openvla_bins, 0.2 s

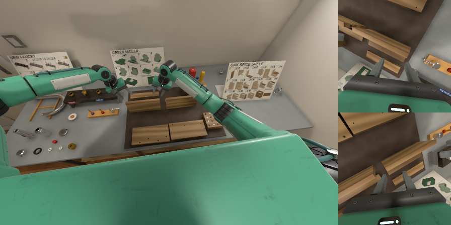R -75 -131 755, -34 45 82, -93 -27 -24, 46. L -284 -116 750, 29 40 87, -90 41 11, 60. Base. Head -9 58. Camera 761, 0 -52 -85

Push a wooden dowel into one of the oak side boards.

154 143 121 144 119 102 45 138 127 124 135 139 172 139 128 128 128 128 128
